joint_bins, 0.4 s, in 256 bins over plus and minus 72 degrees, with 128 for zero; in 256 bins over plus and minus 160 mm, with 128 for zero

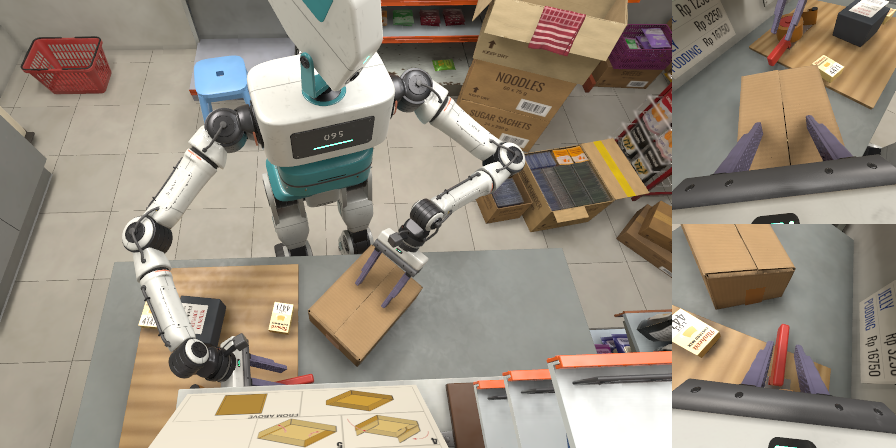R joints 63 52 -63 70 108 -66 -84, 596 -265 95, 25 60 -76, 96 -8 26, 38. L joints 62 44 -72 120 62 -59 15, 458 18 122, 34 -56 -75, -86 -51 -1, 79. Torso joints 361. Base. Camera 733 -180 1124, -44 14 -89, 29 96 1

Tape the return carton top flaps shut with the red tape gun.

128 118 127 110 129 122 121 100 128 128 128 128 128 128 128 160 128 128 128 128
